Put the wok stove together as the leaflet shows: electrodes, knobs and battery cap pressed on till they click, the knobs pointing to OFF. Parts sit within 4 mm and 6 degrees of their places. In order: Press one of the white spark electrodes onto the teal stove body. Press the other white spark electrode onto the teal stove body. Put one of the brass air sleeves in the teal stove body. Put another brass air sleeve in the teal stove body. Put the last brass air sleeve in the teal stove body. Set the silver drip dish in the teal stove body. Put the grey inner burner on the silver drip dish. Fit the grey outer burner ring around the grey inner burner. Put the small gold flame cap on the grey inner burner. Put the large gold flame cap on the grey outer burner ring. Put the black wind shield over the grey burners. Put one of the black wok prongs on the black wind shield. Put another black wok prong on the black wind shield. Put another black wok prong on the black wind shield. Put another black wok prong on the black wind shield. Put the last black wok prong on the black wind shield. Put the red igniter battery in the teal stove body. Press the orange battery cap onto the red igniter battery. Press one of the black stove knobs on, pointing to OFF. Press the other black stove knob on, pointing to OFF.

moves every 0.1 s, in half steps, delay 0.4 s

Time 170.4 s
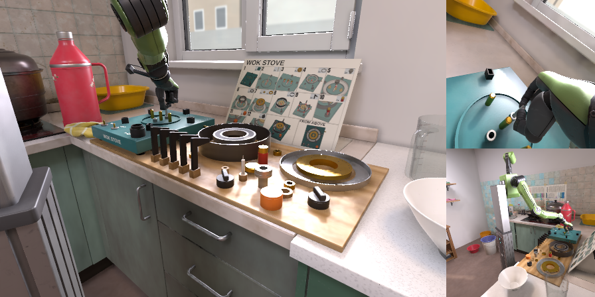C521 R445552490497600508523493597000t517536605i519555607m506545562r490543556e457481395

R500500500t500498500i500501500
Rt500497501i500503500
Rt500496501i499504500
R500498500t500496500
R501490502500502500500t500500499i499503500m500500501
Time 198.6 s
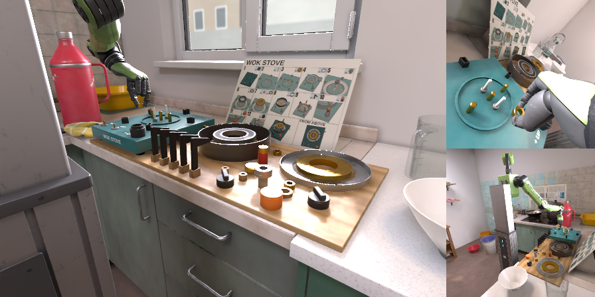C521 R427541474507599491594490467008t515532625i515564625m506545562r490543555e428473422

R511552503504484507500
R504534499504492505500
R499516498
hold
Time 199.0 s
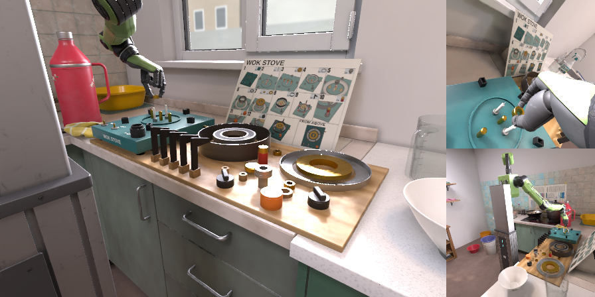C521 R439537484506600497599493490008t515532625i515564625m506545562r490543555e437472422

R500500500500500500500
hold
hold
R498500501504500501500
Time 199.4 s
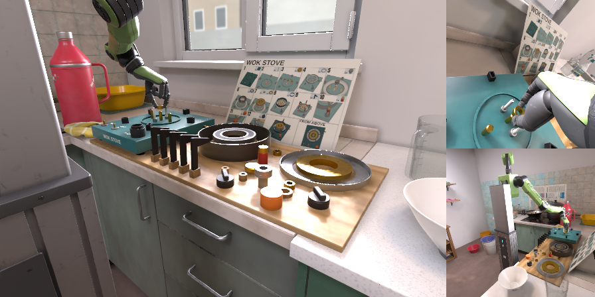C521 R440545485503600500600497497008t515532625i515564625m506545562r490543555e438473420

R498504501507500502500
R500508500507500502500
R499510498505500503500
R499514498
R500520500501500504500
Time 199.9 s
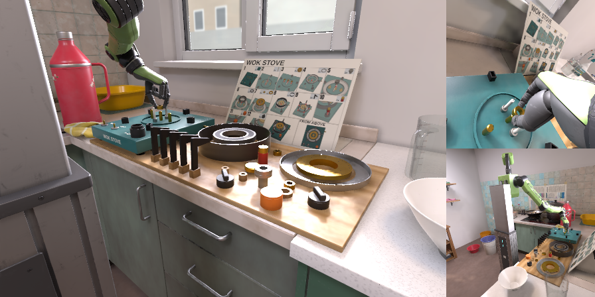C521 R440546485503600501600497497008t515532625i515564625m506545562r490543555e438473419

R501526502
R500530500499502504500
R500528500499500504500
R500522500501500504500
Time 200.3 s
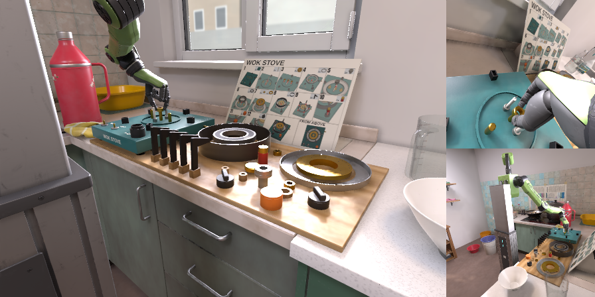C521 R440548485501600505600499498008t515532625i515564625m506545562r490543555e439474418

R499512498
hold
hold
R500498500
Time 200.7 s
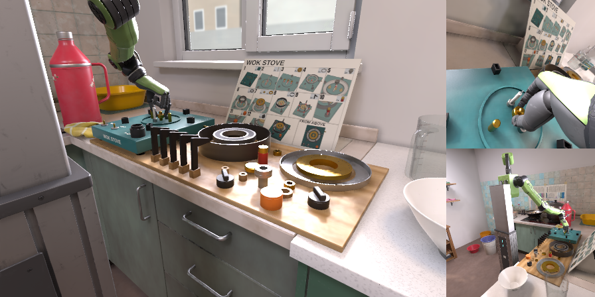C521 R440554485498600504600502497008t515532625i515564625m506545562r490543555e436474419

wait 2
Rt500507498i501493498
Rt499500500i500499500
Rt500498500i500501500
Rt500497500i500503500
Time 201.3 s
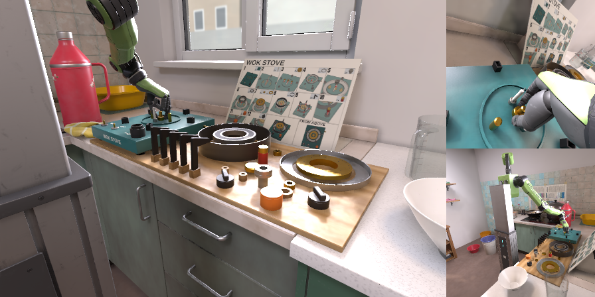C521 R440556485497600505600503497008t515532625i515564625m506545562r490543555e435474419

Rt501497500i500504500
Rt500495500i500504500m500500502r500499503
Ri500502500m500499506r500499505
Rm500500507r500499505
Rm500499504r500499505
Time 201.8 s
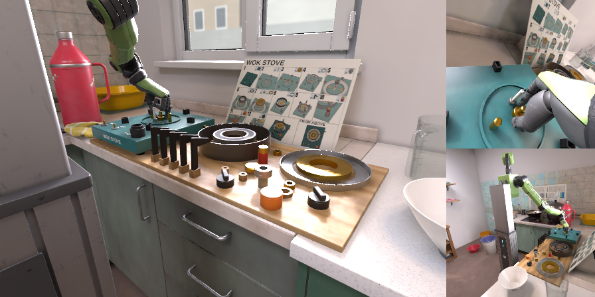C521 R440556485497600505600503497011t515529625i515566626m506545562r490543555e435474419

Rm500500502r500499505
Ri500499500m500500502r500499504
Rm500500502r500499503
R500498500500498500500m500500502
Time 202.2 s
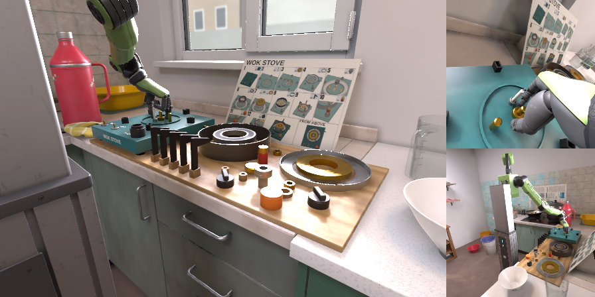C521 R440556485497600505600503497017t515525625i515569626m506544568r490542560e435474419

R500496500500494500500m500500502
R500492500500486500500m500500502
R500488500500478500500m500500502
R500480500499478498500m500500502
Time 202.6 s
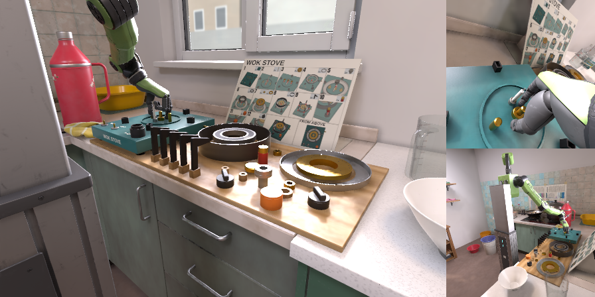C521 R440556485497600505600503497017t515524625i515569626m506544570r490541565e435474419

R498468499499486496500
R498448499498498492500t500498500i500502500
R499422496499506488500
R500404492498510484500
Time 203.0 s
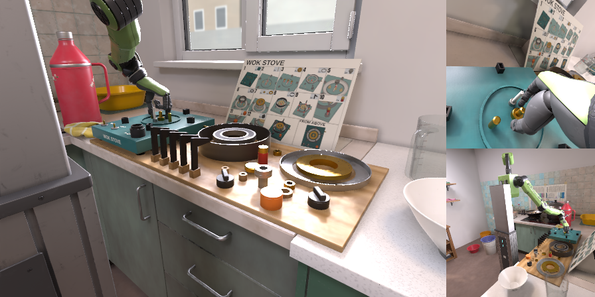C521 R440554485497600505600503507017t515524625i515569626m507544573r490540566e439475417

R506398486498510484500
R519414493500500485500
R535446507503484487500
R551488512501474489500
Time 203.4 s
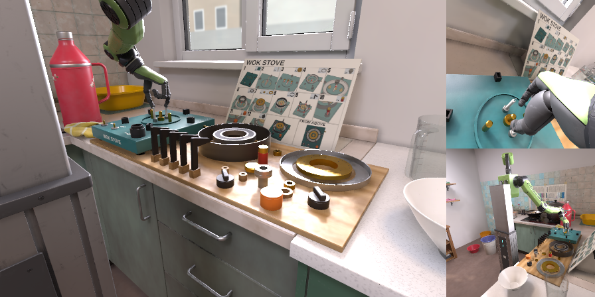C521 R440542485503600504599497511019t515523625i515570626m507544574r490540566e445474416

R563528509502468493500
R571548492502466493500
R576550468500468492500
R578546451500472492500
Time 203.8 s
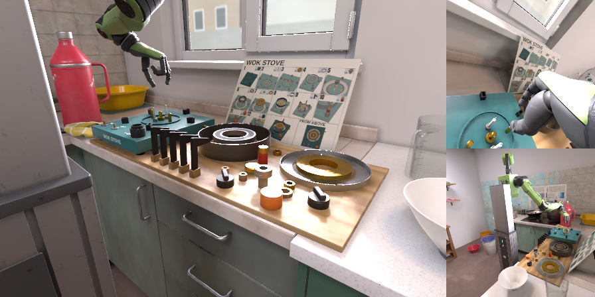C521 R443525483513599504599487510020t515522625i515571626m507544574r490540566e453470417

R580542444498474494500
R580542446497474497500
R584544453494472500500
R584540460492470502500
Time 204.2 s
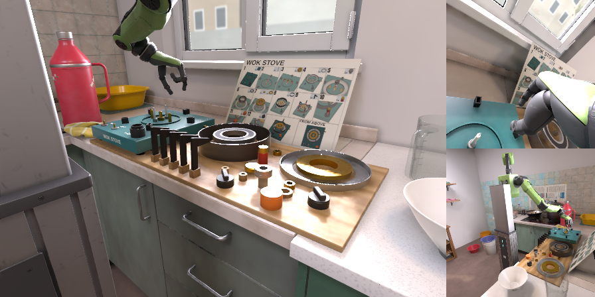C521 R459533482518598509591480536020t515522625i515571626m507544574r490540566e466467410

R579534463493472506500
R565524471493478506500
R544512479495486504500
R521506488496494501500
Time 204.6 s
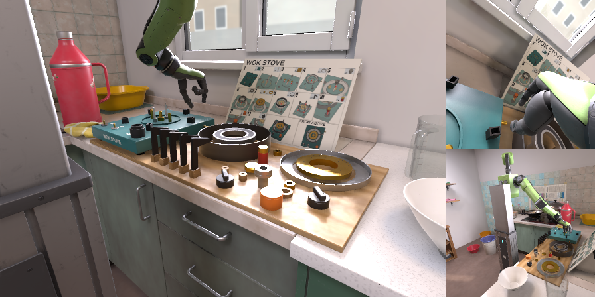C521 R478542471519598510581478555020t515522625i515571626m507544574r490540566e481458401

R507502496
R502500499500500500500
hold
hold
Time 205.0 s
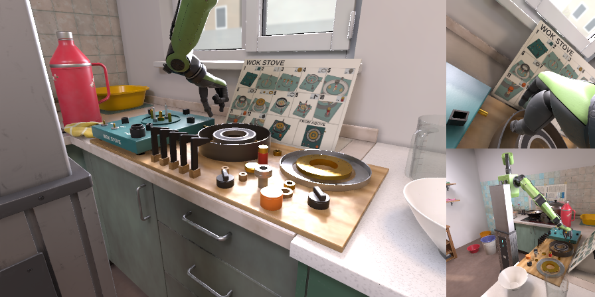C521 R492548465514599508571484568020t515522625i515571626m507544574r490540566e489450397

B496500495
B486500481
R501500496 B474501463
B466502451
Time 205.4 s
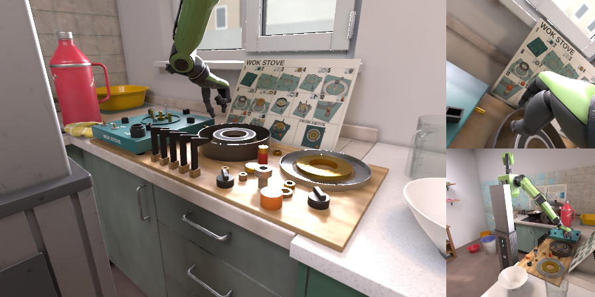C521 R493548464514599508571485569020t515522625i515571626m507544574r490540566e489450397

R509498489 B465502450
B471501460
B483500477
R489498512
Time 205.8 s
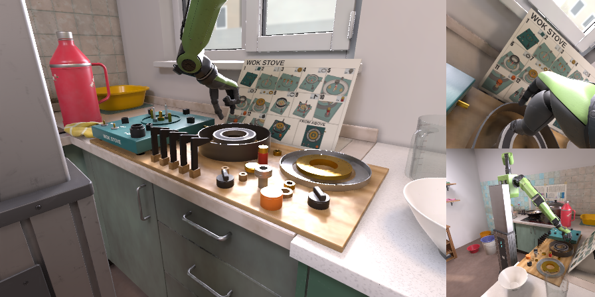C521 R503548455515599507574485565020t515522625i515571626m507544574r490540566e497450388

R489500513
hold
hold
R504500493
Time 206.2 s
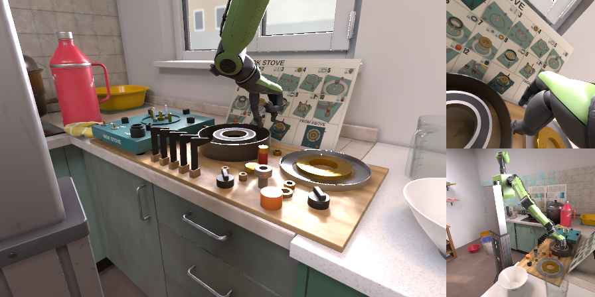C521 R528548430514599506582485555020t515522625i515571626m507544574r490540566e512449367

hold
hold
hold
hold
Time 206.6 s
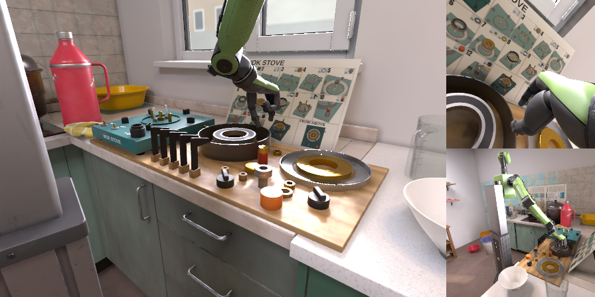C521 R526548433515599505582485556020t515522625i515571626m507544574r490540566e512450367

hold
R509502493501498502500
R514504490499494502500
R526510482495488504500
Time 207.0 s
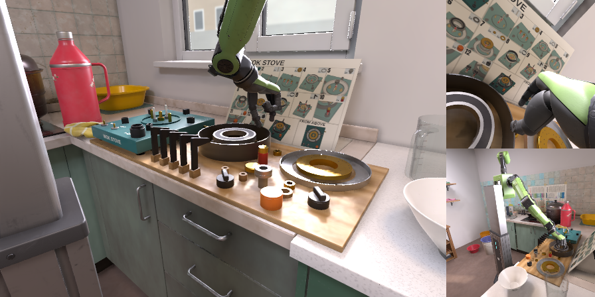C521 R527548432515599505582485555020t515522625i515571626m507544574r490540566e512450367

R537516477494484508500
R540528474493482510500
R534540474493480512500
R518548482493480512500
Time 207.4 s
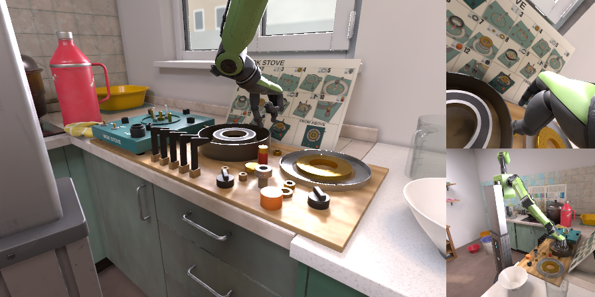C521 R528549431514599505581486557020t515522625i515571626m507544574r490540566e512449367

R500548492497482511500
R492536500500486506500
R491522505501492504500
hold
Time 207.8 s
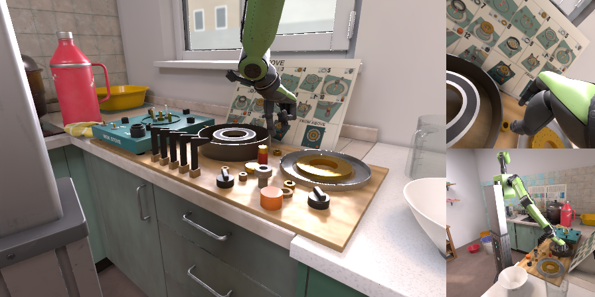C521 R536555426506600501573495568020t515522625i515571626m507544574r490540566e512449364

R498502501500500500500
hold
hold
R499510498500502500500
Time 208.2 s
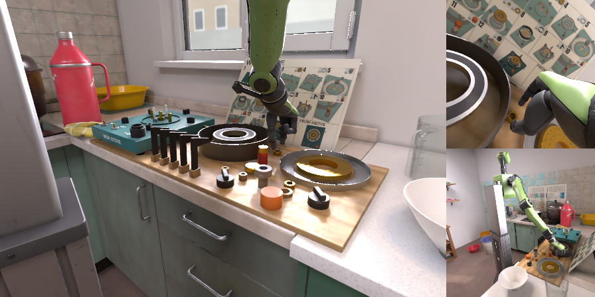C521 R535563425500600500565500576020t515522625i515571626m507544574r490540566e508456363

R499520498500504500500t500506500i500495500
R500524500499504498500t500507500i500494500
R500520500499504498500t500507500i500494500
Rt500506500i500494500
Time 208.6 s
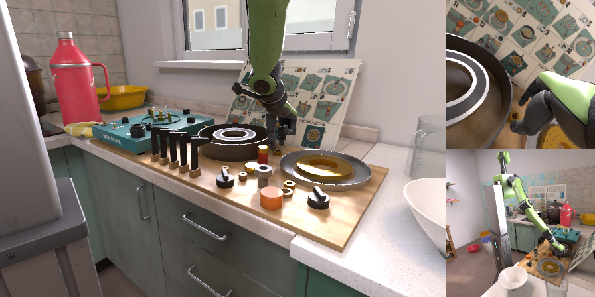C521 R535564425500600500565500576020t515522625i515571626m507544574r490540566e507457363

R500502500t500505500i500498500
Rt501504499i501495499
Rt501509497i501490497m500500498r500500498
R500500500t501513495i502485495m500500497r500500497
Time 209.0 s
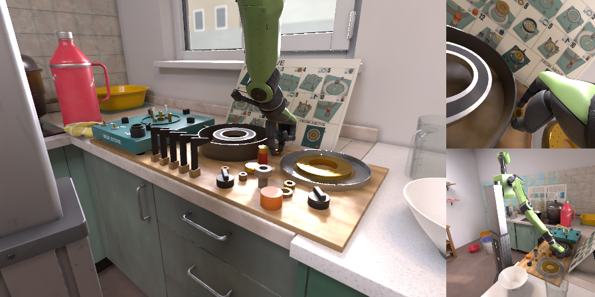C521 R535568425500600500567500574011t515529625i515566626m507544574r490540566e503462364

R501492502500498500500m500500497
R501482502500496500500t501514496i502486496m500500497r500500497
R507466502500490500500m500500497r500500497
R508448506499484498500m500500497
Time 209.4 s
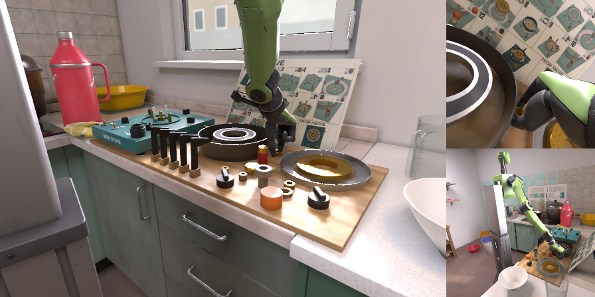C521 R535569425500600500568500574009t515530625i515564626m507544574r490540565e503462364

R502428520497480497500m500500497r500500497
R487420535496478495500
R454436544498480494500m500500497r500501497
R426458548500482494500
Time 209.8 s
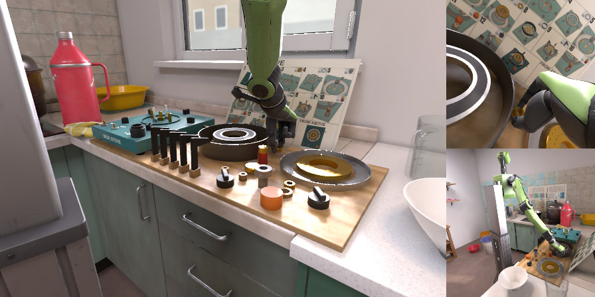C521 R535565425500600500565500576008t515531624i515563626m507544570r490540561e506458364

R412474550503484495500t500511497i502487496m500500497
R408484549505488496500t499507499i501491498m500501498r500501499
R408490549506490498500t499506499i501493498m500500499
R410490550506490498500m500500501r500501501
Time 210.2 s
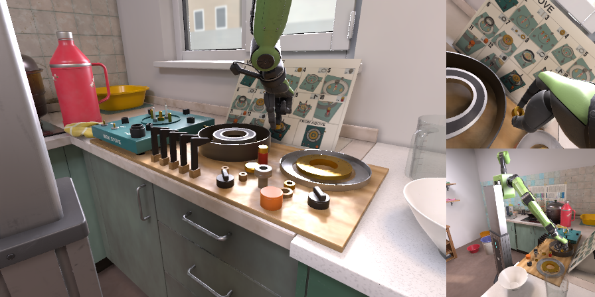C521 R532550432504600498552499585008t515531624i515564626m507544566r490541558e515442369

R409488555506490498500t500508498
R409486555506492498500m500500502
R409484553506494498500
R409482553504494499500i501492498
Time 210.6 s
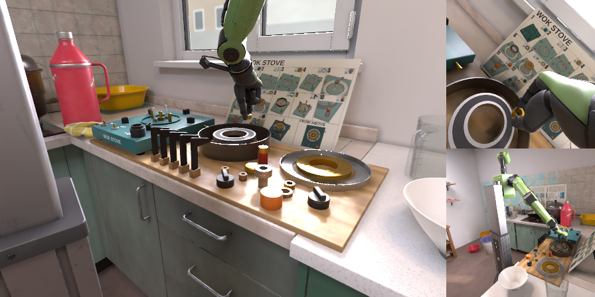C521 R512545443508600502543495590010t515530625i515563626m507545563r490542556e513444372

R411482554504492499500t501508498
R411480554502492499500
R411480552500492500500t501509498m500500499
R411480552500492500500i501491498
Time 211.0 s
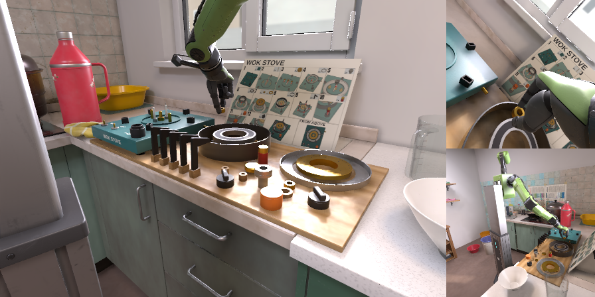C521 R493542455509599507538490592009t514530625i515564626m507544565r490543558e506455374

R411482552499492502500r500500499
R411484552497492503500
R411490554497490503500
R412498556495488504500
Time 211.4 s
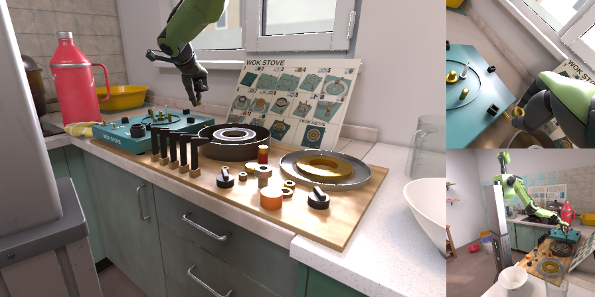C521 R473538467509599509532488594009t515530625i515564626m507544565r490543558e494466378

R414510558493488504500
R418522556493488506500t500510497i502489497m499500499
R429534549493488506500t500511497i502488497
R444540539495488505500t500513496i502487496m500501499r499501499
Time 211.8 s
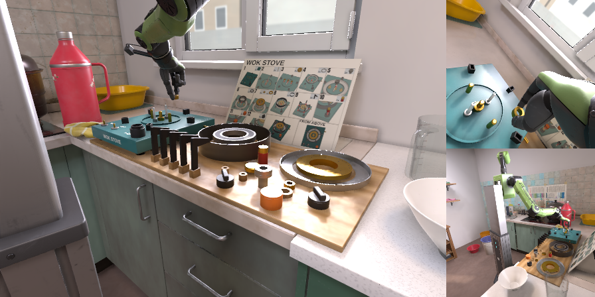C521 R456535477508599508527491596009t515530625i515564626m507544565r490543557e477475386

R465532522497492503500t500514496i502485495
R484520509499496502500
R495510504m500500499
Rt501509497i502490497
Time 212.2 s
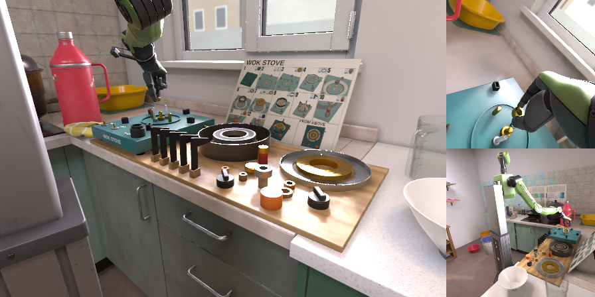C521 R435540490503600502517497598009t515530625i515564626m506544564r490543557e456476398

Rt500506498i501493498m500499500r500499500
Rm500499502r500499501
Rr501499502
R501502498501502502500m500500502
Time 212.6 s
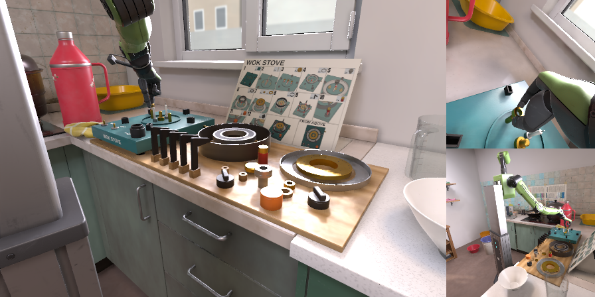C521 R430545494502600500513499599009t515531625i515563626m507545563r489544556e449475402

R503506495
R501510498501502502500
R500514500501502502500
R500518500501500502500
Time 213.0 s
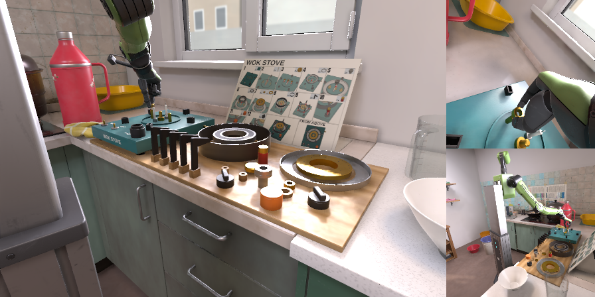C521 R430545494501600501513499599009t514530624i515563626m507544564r490542557e449475402

R500522500
R500524500501498502500
R500526500
R502524499
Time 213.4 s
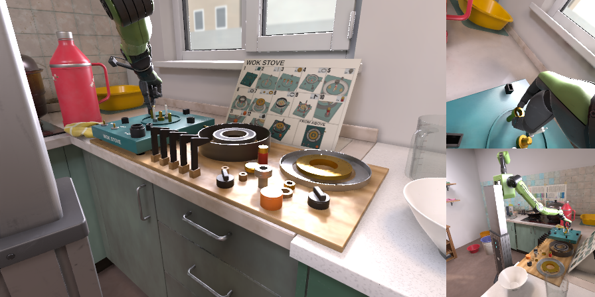C521 R430548493500600501515499599009t514530624i515563626m507544565r490542558e448475402

R500518500500498500500
R499510498
hold
Rt501508498m500500501r500500501
